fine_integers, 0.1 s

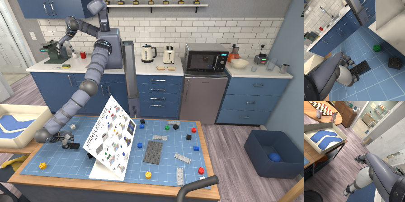R 373 11 447, 0 0 -100, 100 0 0, 96, tips 15 -12 123, 21 106 124, 4 106 125, -13 107 122, -28 104 102. L 292 630 76, 0 0 -100, 19 98 0, 13, tips 15 -29 124, 17 -68 125, 6 -45 62, -11 -42 56, -22 -41 51. Base. Camera -113 1298 819, -12 -81 -57, -99 15 -1
37302,1095,44733,-22205,-22213,-7,9600,1494,-1202,12307,2111,10563,12425,395,10632,12533,-1255,10667,12163,-2815,10435,10223,29235,63011,7602,3033,31268,75,1295,1535,-2858,12382,1672,-6824,12507,630,-4484,6237,-1057,-4245,5580,-2221,-4146,5077,0,0,0

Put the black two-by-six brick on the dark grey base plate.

37295,1074,44730,-22204,-22213,-12,9600,1492,-1200,12307,2112,10562,12425,393,10631,12533,-1256,10666,12164,-2816,10434,10224,29838,62622,8077,2417,31324,70,23,1969,-6348,10813,2108,-3144,10806,631,-4486,6228,-1078,-4268,5563,-2183,-4144,5063,-1,0,3
